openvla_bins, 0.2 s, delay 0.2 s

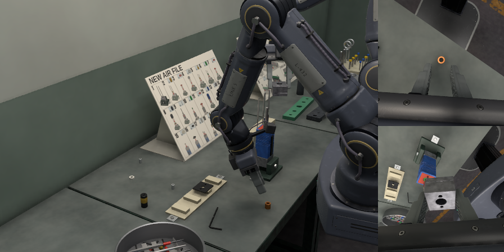R 274 -125 1384, 1 100 3, 100 -1 -4, 44. L 193 159 1229, 44 83 34, -7 41 -91, 30. Base. Camera 721, -2 -91 -41

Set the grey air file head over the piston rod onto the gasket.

119 132 117 129 154 139 78 128 128 128 128 128 128 69 128 128 128
